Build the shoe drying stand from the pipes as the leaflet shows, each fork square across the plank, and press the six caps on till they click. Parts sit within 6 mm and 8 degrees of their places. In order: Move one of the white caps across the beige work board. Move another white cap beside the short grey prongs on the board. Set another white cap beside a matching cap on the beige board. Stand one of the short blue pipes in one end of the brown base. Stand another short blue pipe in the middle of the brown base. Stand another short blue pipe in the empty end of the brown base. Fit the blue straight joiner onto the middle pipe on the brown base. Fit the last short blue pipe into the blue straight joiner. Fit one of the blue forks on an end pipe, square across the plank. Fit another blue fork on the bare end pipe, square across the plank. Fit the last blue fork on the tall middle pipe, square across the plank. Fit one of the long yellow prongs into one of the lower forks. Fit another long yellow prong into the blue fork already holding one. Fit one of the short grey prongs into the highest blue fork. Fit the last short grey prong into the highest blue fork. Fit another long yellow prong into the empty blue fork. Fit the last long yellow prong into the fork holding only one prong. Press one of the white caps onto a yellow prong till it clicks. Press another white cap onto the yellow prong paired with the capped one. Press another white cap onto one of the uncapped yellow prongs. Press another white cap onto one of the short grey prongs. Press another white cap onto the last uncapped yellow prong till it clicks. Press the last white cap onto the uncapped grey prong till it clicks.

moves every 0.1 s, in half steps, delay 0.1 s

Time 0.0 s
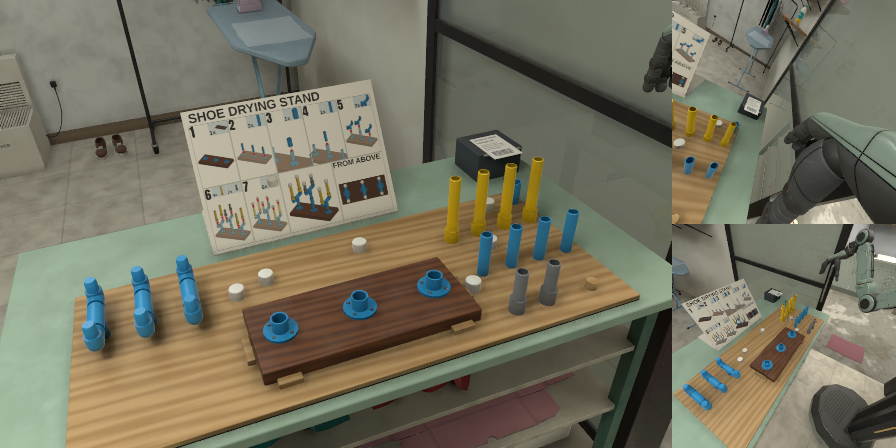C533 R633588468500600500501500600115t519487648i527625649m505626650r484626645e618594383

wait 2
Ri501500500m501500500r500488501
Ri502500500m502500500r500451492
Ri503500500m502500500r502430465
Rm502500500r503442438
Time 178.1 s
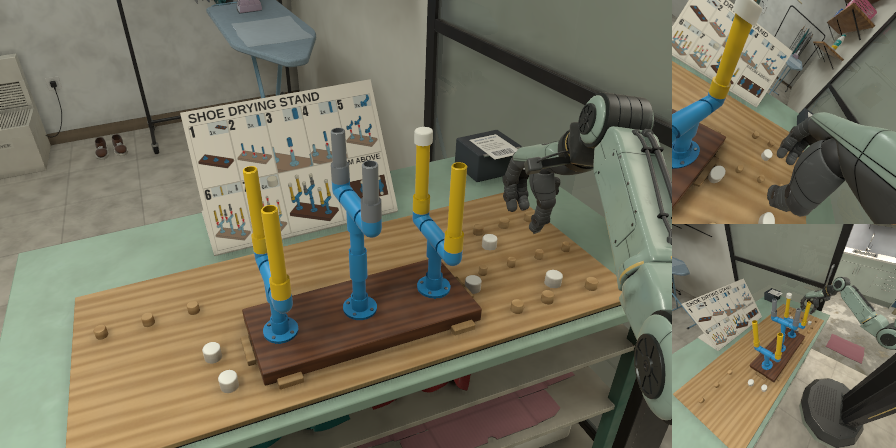C533 R579635454498600507481492598043t519525648i531587650m508587649r487548579e577598338

R561584488503496499500
R553584490501496498500
R536570493
R519552496501498498500
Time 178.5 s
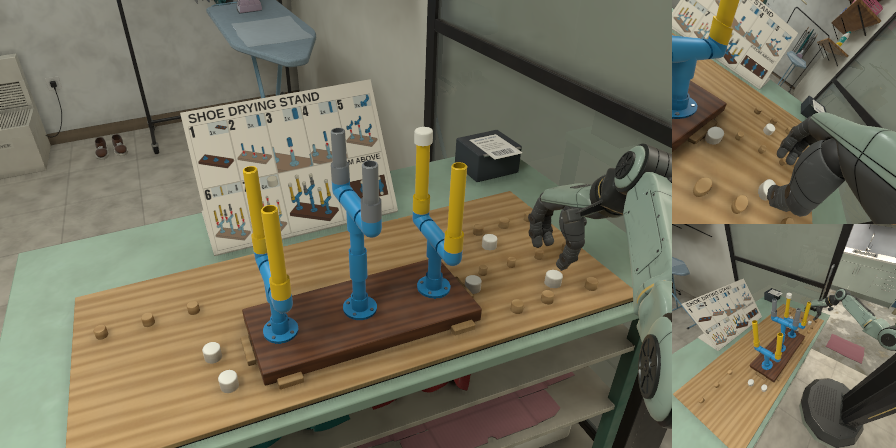C533 R590652451498600508478491597043t519525648i531587650m508587649r487548579e577598337

R508526498
R503508499
hold
hold
hold
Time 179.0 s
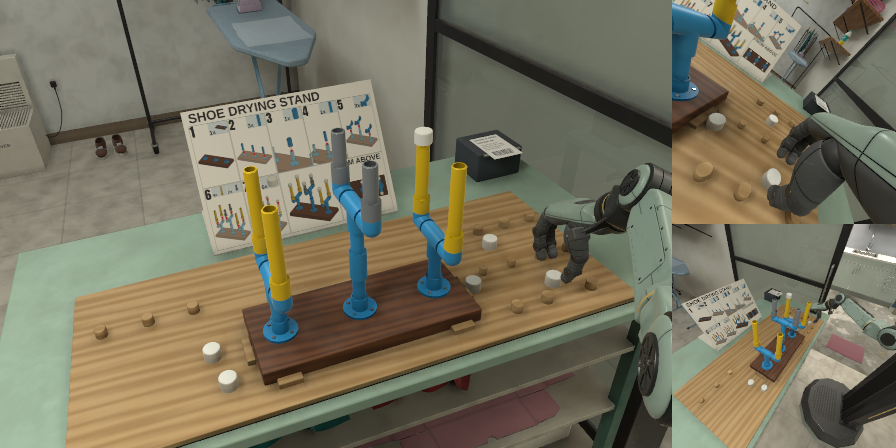C533 R591656451498600509477491597043t519525648i531587650m508587649r487548579e577598337

R500514500t500502500i500497500m500497500
R501530503t500506500i500494500m500494500
R501532503t500509500i500491500m500491500
R500526500t500510500i500491500m500496500
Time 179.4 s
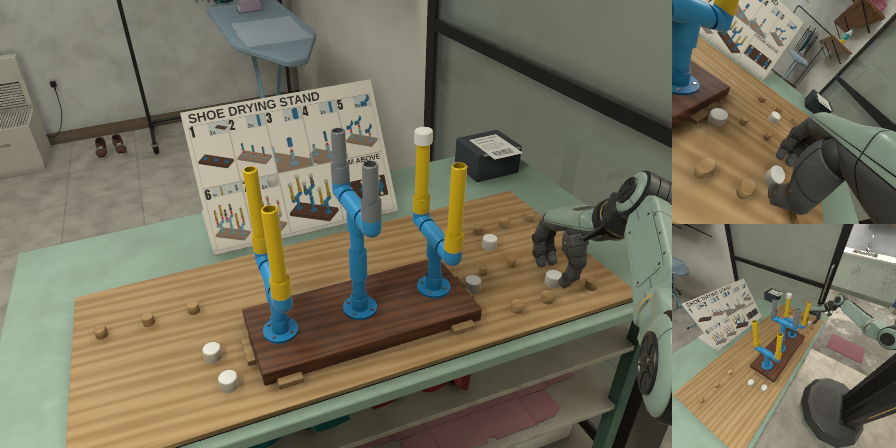C533 R591661452498600508477491597032t519530648i531581650m508581649r487548579e577598337

R501516498t500502500i500496500m500496500
Rt500502500i500497500m500496500
R500500500t500503499m500498499
Rt502516496i499492498m499494498r500501497
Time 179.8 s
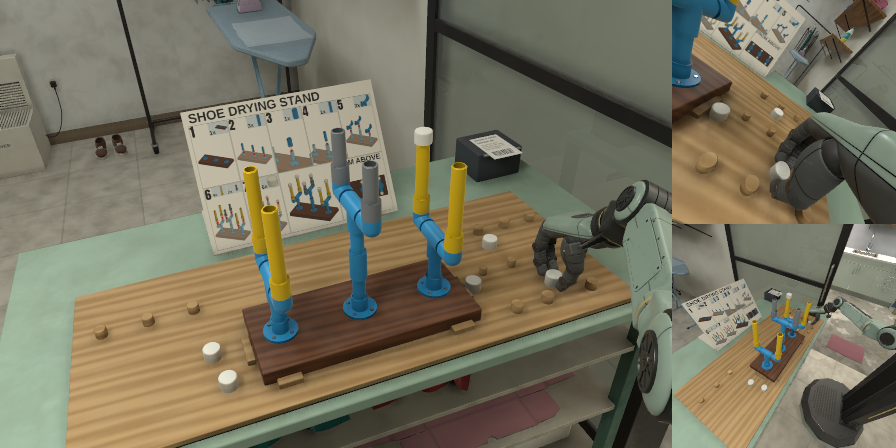C533 R591663452498600509477491597024t519534648i531577650m508577649r487548579e577598337

Rt503527491i498487496m499489495r500500496
R500496500t503524492
R500478500t502522493i498486496m500489496r500500497
R498456499t501515496i498489497m500492498r500500497
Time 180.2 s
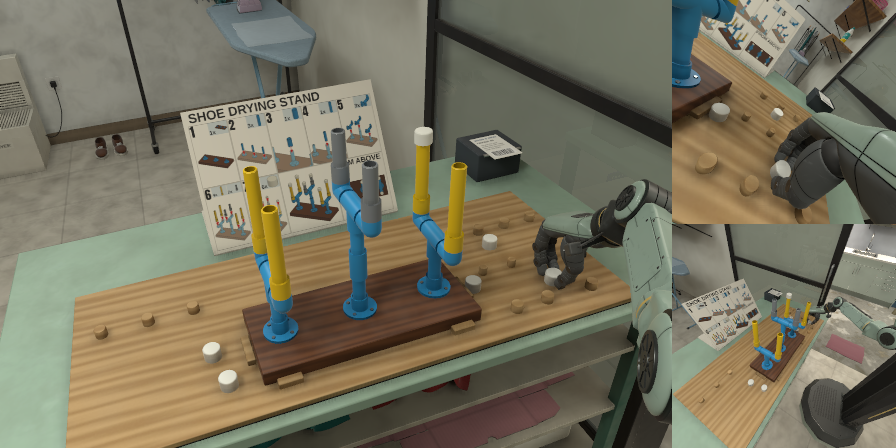C533 R591661452498600509477491597019t520537648i531576650m508576648r487548575e577598337

R489428495500498500500t501514496i498491497m500493498r500500497
R478408493498494499500t501514496m500494498r500501497
R469402489498492499500t501512497i499493498m500496499r500501497
R461404486498490499500m500495498r500501497
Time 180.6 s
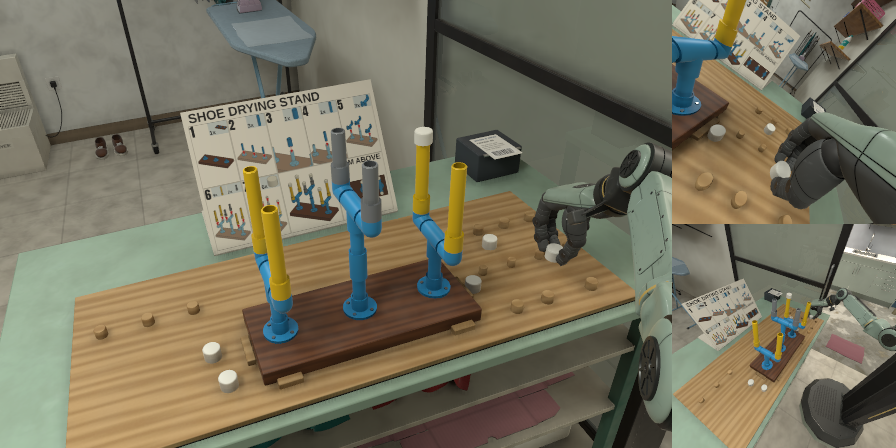C533 R587643450499600509474491596020t519536648i530575650m508575649r486549571e576598335

R454408483498488499500t501514496r500501497
R446410480499486502500
R442412478499484502500t501513496r500501498
R442412478498484499500
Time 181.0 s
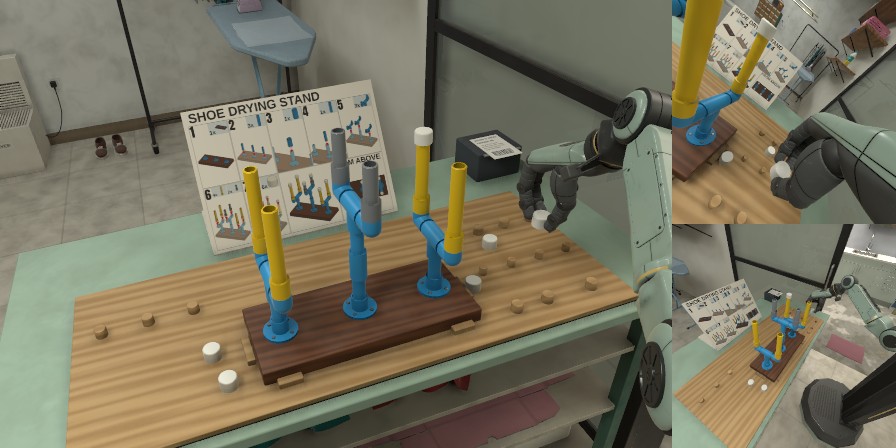C533 R576623446499600509465491593020t519536648i531575650m508576649r486550568e577598335

R441414477498482499500
R438416477499482502500
R438416477498482503500
R439416476498480503500
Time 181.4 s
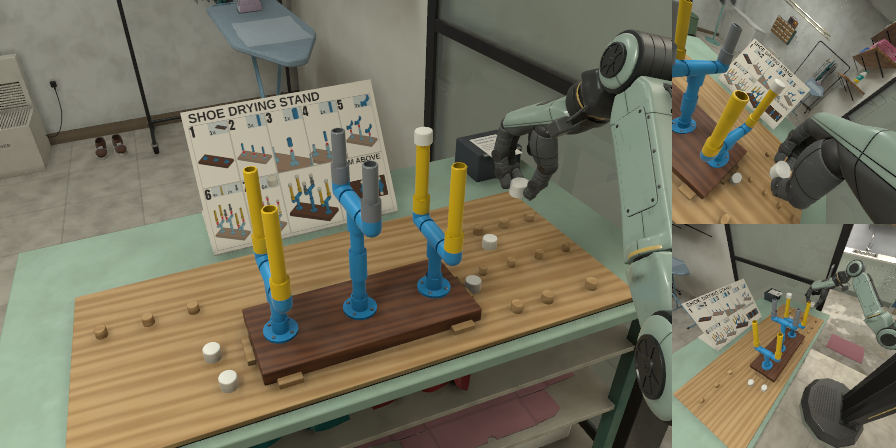C533 R563604440498600509453491588020t519536648i531575650m508576649r486551567e578598341

R439416476499478502500
R436416476498478503500
R431424473498478503500
R430438472498478503500
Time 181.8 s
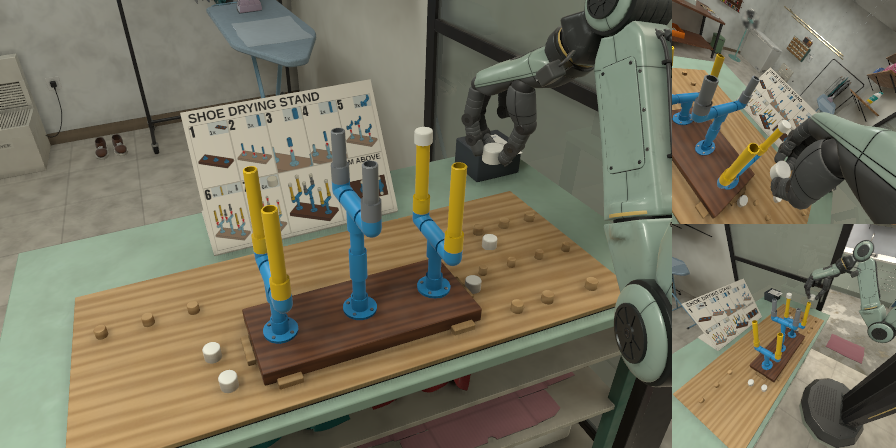C533 R549586435496600508440491580020t519536648i531575650m508576649r486551567e577597353

R439470476496482502500
R456500482497488501500
R476508489
Rt501510497i499494498m500497499r500501500
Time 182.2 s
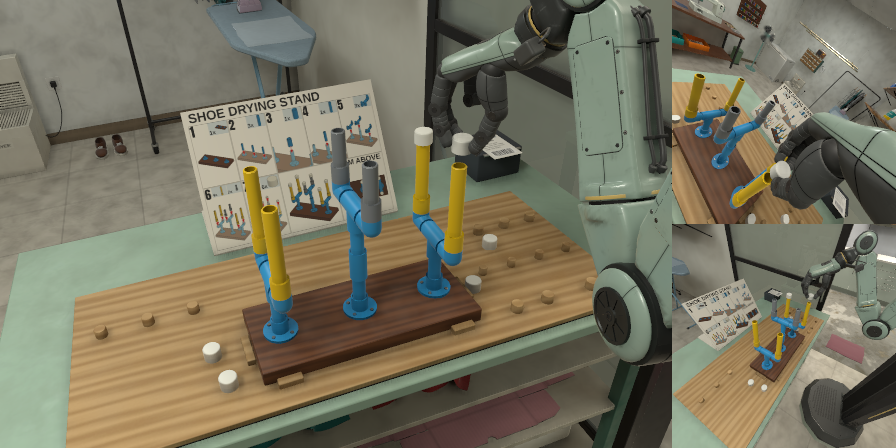C533 R540583430495600507433492574020t519536648i531575650m508576649r486551567e575597356

Rt501508498i499495498m500498499
hold
Rt501510498i499495499m500497499
Rt501511497i499494499m500496499
